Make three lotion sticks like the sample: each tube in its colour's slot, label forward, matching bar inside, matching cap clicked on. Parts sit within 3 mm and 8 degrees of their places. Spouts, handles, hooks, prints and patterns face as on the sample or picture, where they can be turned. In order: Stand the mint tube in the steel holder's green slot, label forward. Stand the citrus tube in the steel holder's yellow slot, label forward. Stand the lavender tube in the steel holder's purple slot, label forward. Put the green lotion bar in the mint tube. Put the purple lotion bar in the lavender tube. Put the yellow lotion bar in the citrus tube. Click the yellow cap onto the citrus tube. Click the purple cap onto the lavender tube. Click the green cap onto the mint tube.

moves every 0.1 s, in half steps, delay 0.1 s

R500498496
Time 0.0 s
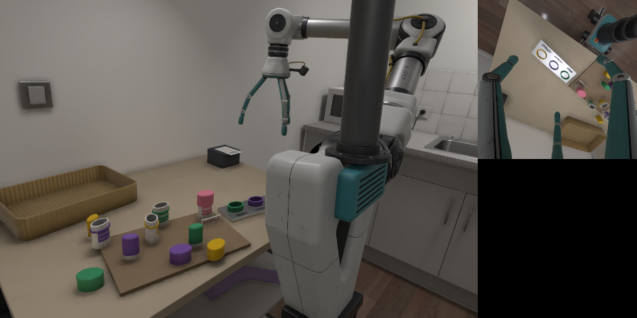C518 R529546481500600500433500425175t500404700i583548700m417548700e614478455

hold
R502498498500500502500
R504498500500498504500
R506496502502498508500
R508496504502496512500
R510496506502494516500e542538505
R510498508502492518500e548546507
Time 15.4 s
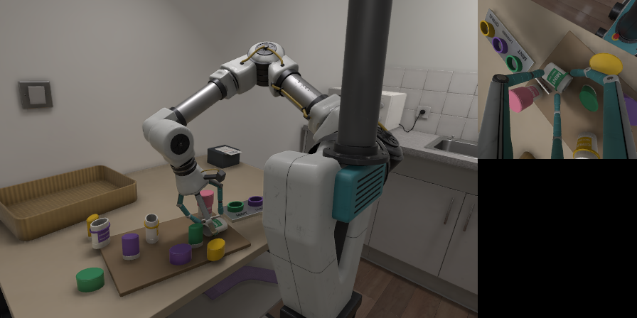C518 R488610435530589533441545433064t500461700i534519699m467519700e520500466

hold
hold
hold
Rt500503500i498499500m503498500
Rt500505500i496498500m505497500
Rt500505500
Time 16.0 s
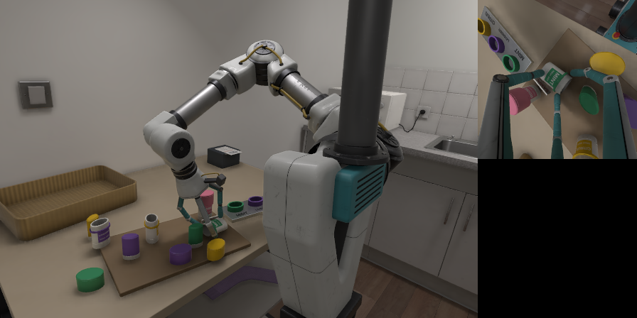C518 R488611435529590533441544433060t500464700i532518699m469518700e519500465

Rt500501500i499499500m502499500
Rt500506499i493496499m507496498
Rt500501500i498499500m501500500
Rt500503499i496498499m504498499
Rt500498500i499500500m500502500
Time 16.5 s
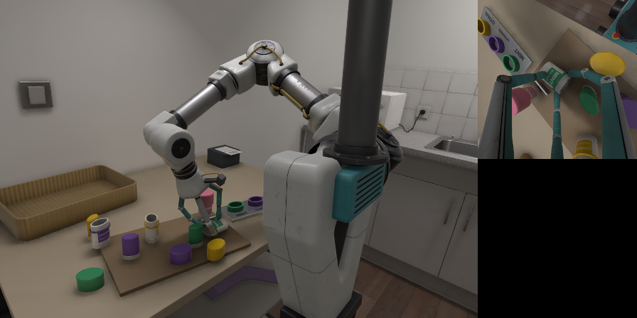C518 R488611435529590533441544433052t500469699i529516699m472515700e520500465

Rm500501500
hold
Ri498500500
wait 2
R500492496
R502486498498500502500i498500500
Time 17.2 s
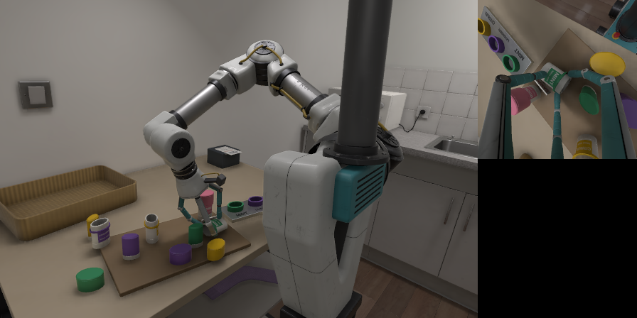C518 R488611435529590533441544433053t500468699i529516700m471516700e520500465

R504472500490498510500m502500499
R506460504480500518500
R510452506472500526500m502500500
R510450508468500530500m502500500
R510454508466500530500
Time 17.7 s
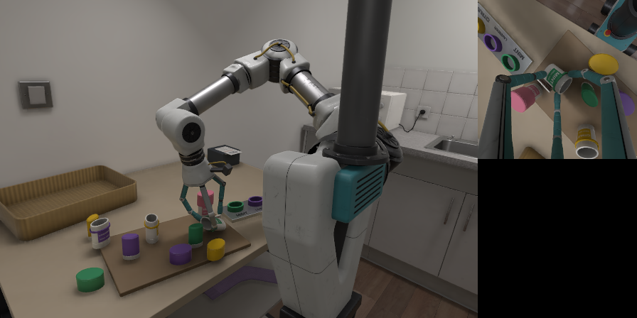C518 R489605435518596521437528428053t500468699i528517700m471517700e535498474

R510458508466500532500
R510462508466500530500
R508466506466500532500m503499500
R508472506466500530500
R508478506466500530500
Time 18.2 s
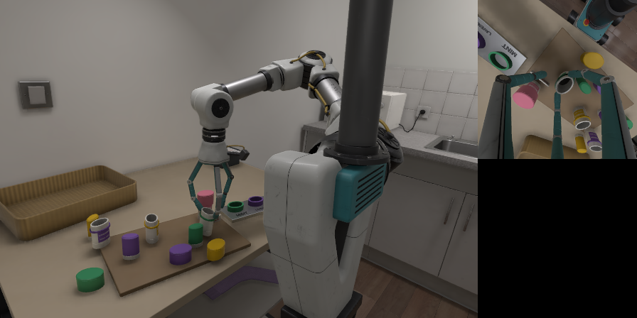C518 R489598435496600495434494425052t500468699i529517700m472516700e562505485

R508484506466500530500i497499499
R506488506468500530500
R504492502476500522500
hold
R500498498m503500499
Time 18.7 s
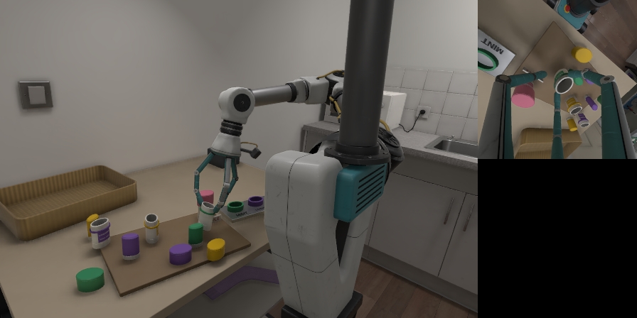C518 R489596436481596479437472428052t500468699i528516699m472516700e582517489

R498498496498500502500
Re510500498
hold
hold
hold
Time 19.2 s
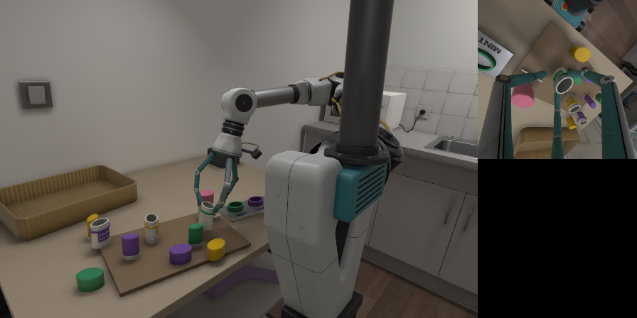C518 R489596435480595478437470428052t500468699i528516699m472516699e583516488

hold
hold
Ri498500500
hold
hold
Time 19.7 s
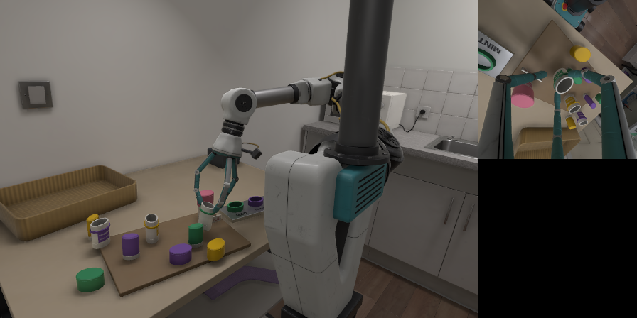C518 R489596435480595478437470428052t500468699i528516700m472516699e583516488

Ri497499500
hold
hold
hold
hold
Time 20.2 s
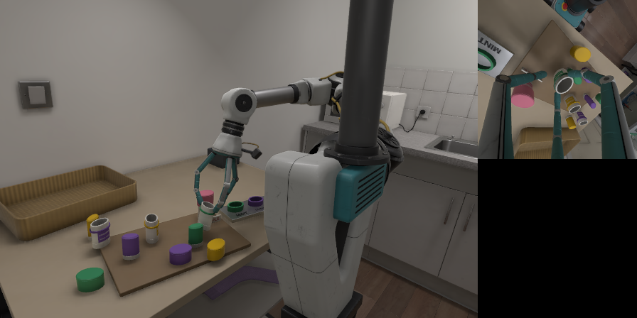C518 R489596436480595478437470428052t500468699i528516700m472516699e583516488

hold
hold
Ri497500499
R502496498502496498500
R502492500502492496500
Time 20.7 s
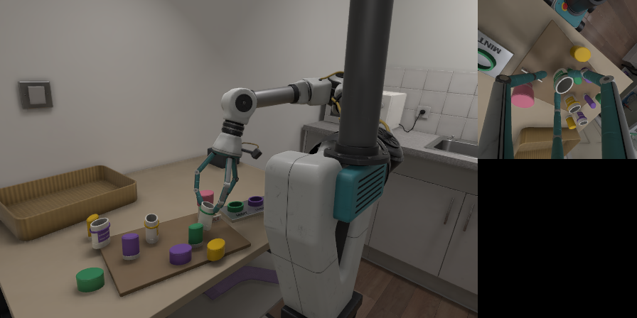C518 R489596436481596478437470428052t500468699i528516700m472516699e583516488

R502488504504482494500
R502484508506474492500
R502482510510460490500
R500482512512450488500m503499500
R500482510512438488500
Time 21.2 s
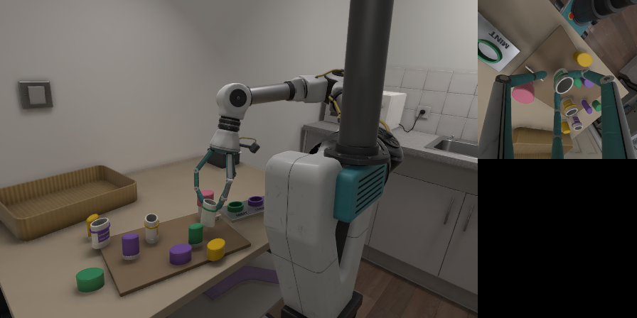C518 R490594438490597479451477416052t500468699i528516699m472516699e578514488

R498484510512430488500
R500484510510424492500e456490497
R504486512508422494500e466492498
R506486514506422498500e478496498
R508488514504422500500
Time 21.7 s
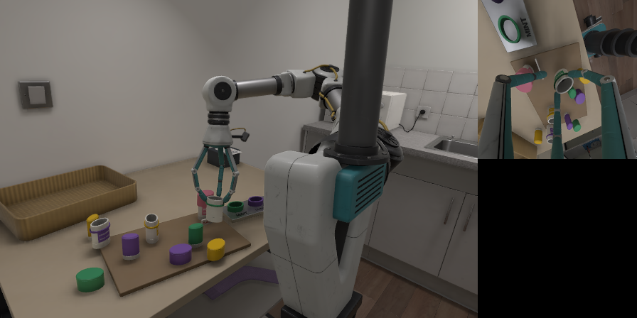C518 R491591441504599485497485401052t500468699i528516699m472516700e569512488

R508490514502424500500
R508490514500424500500
R510490514500424500500m503500499
R510492514500422500500
R512492512502422500500e494502500
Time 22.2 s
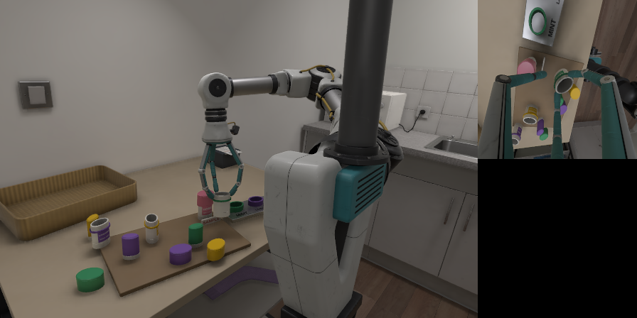C518 R494590445511599489546485413052t500468699i528516699m472516699e567513488

R512492512502422500500i496500500e496502500
R512492510502422500500e498500500
R512494510500422500500e498504500
R514494510500422500500
R514494510500422500500i497499499
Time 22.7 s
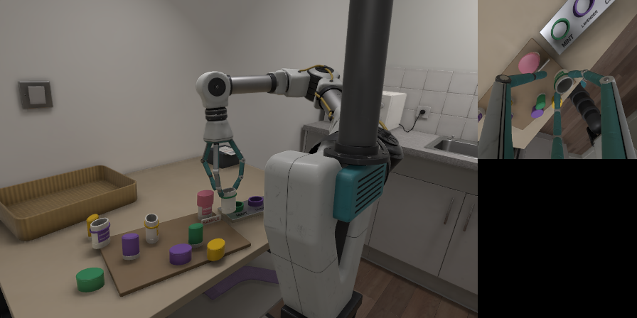C518 R496589448515599497584486448052t500468699i528517700m472516699e565513488

R516494508500422500500m503500500
R518496510500424500500
R518496508500424500500
R518496510502424500500e520506502
R518498510502422500500e524506502
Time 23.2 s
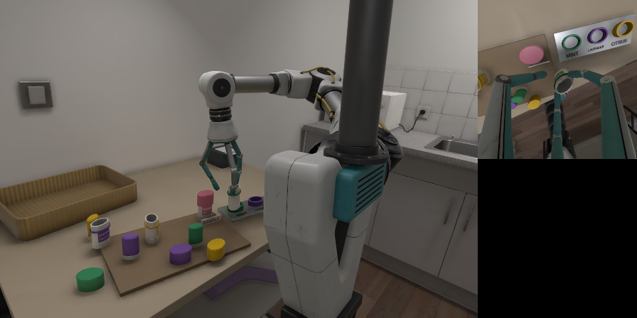C518 R500588451514599505599486502052t500468699i528516699m471516700e567515489

R518498510500422500500e528508502
R520498510500422500500e534508502
R520498512500422500500
R522498512500422500500
R522500512500422498500m504499499
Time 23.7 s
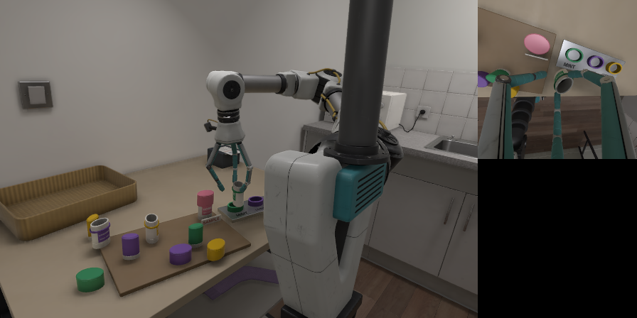C518 R503588454510599511587486547052t500468699i528516699m471516700e573516489

R522500514502424498500
R520500514502424500500
R520502516500422500500
R520502516500422500500e560522499
R520502518500422500500e564522497
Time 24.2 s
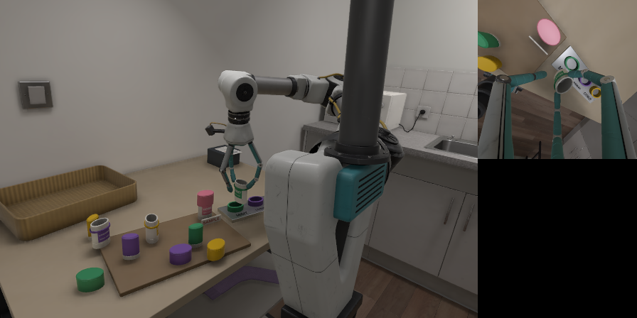C518 R506589458503599515552486585052t500468699i528516699m472516699e582520489

R518502518500422500500e564522495
R516502520500422500500e564528495
R514504522500422500500e564528493
R514504524502424500500
R512504524502424500500
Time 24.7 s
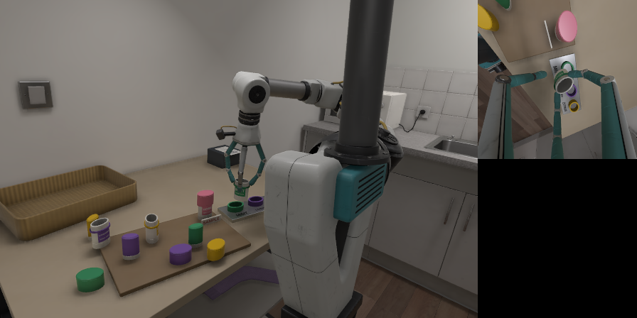C518 R509590462495599514502486599052t500468699i528516699m472516699e593524488

R508504524502422500500
R506504524500422500500
R504506526500426500500i498499500
R502506526500430500500
R498506524500438500500
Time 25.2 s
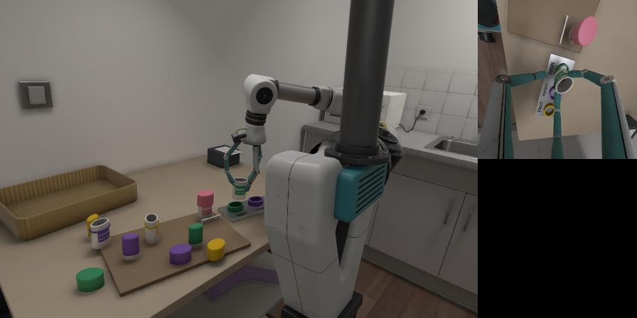C518 R510592468488599509450486585052t500468699i529516700m472516699e602529487

R496504520502446500500i497499499
R496504516502456500500m503500500
R496502512502468500500
R498500506500480500500
hold
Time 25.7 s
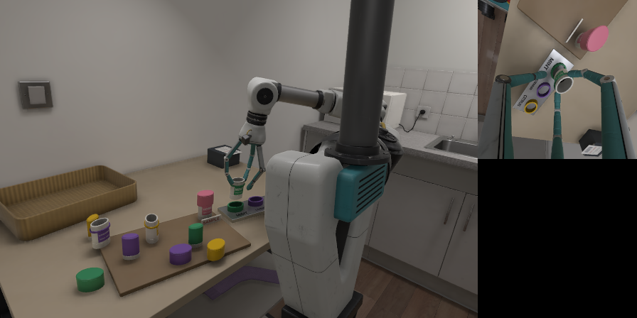C518 R509593471486599507431485571052t500468699i528516699m472516700e604531486

Ri497500500
hold
hold
hold
R498506498498500494500i496500499e494494500
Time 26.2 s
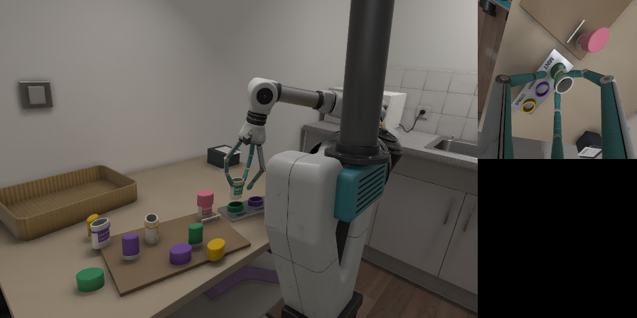C518 R509593471486599506430486570052t500468699i528516700m472516700e605532486

R496514498494500488500
R494522498
R496526498
R500526498498500496500
R500522498
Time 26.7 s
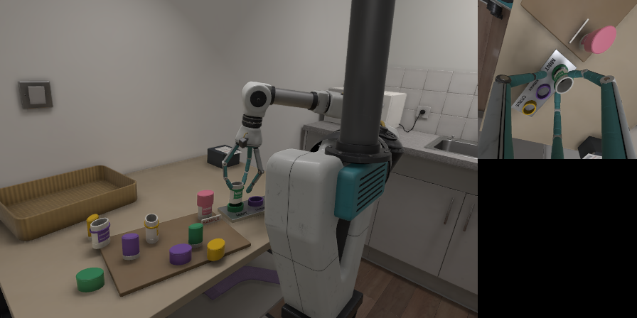C518 R509597471491600503429492570052t500468699i528516699m472516700e601531487

R500524496
R500526496i497500500
R500524496m503499499
R500520498
R500512498
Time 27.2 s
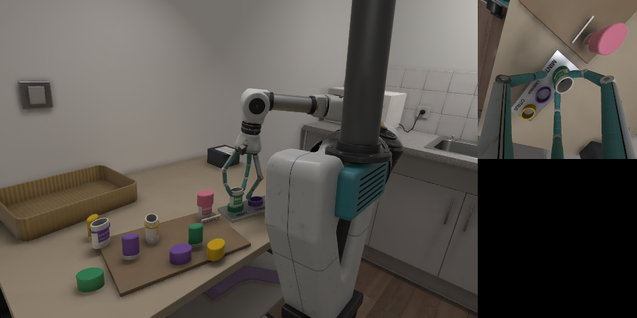C518 R509602471492600503429492570052t500468699i528517700m472516699e601533488

hold
hold
hold
Rt500494501i502503500m497503500
R500496496t500492501i505504500m494505500
Ri506504499m493506500
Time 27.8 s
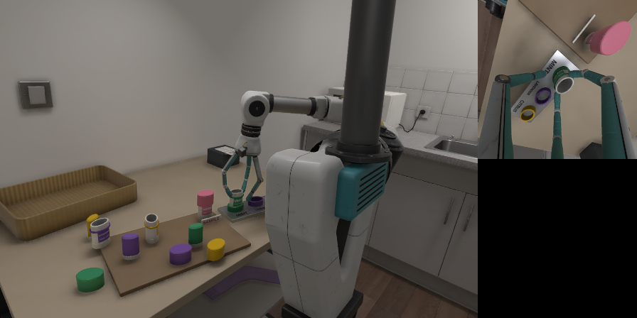C518 R509603471492600503429492570060t500462700i530519700m470518699e601533488

Rm495502500
Ri502500500m498500500
Rt500500499
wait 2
R500484498
R498468496
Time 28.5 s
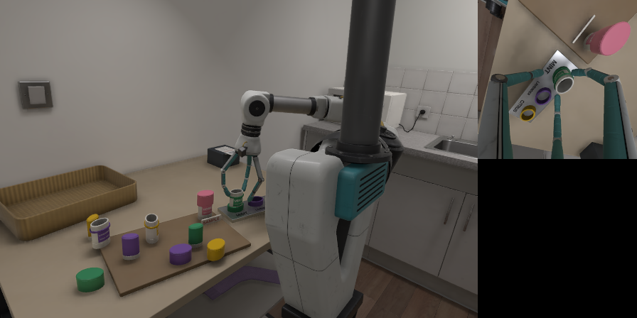C518 R509603471492600503429492570068t500460699i535520699m465520699e601533488

R488440488
R472418476500498500500
R443418451500498498500e428452511
R415434431500496496500t500502500i498498500m502499500
R395458412t500505500i496497500m504498500
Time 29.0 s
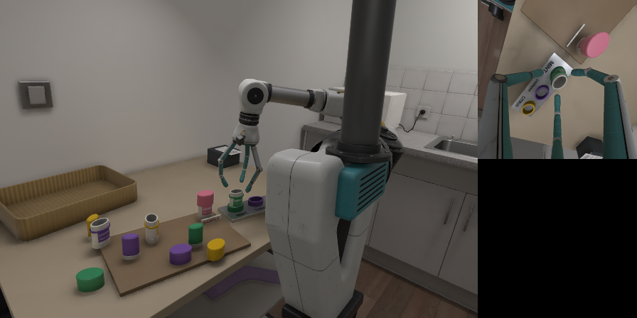C518 R504591467492600503428492569067t500460699i534520699m465520699e591526489

R383476404498496496500m504498500
R381490398498496496500t500504500i496498500m504497500e344462498
R379498398498496496500m502498500
R379502398t500506499i492495498m508495498
R379506398498498496500t500501500i498499500m501499500
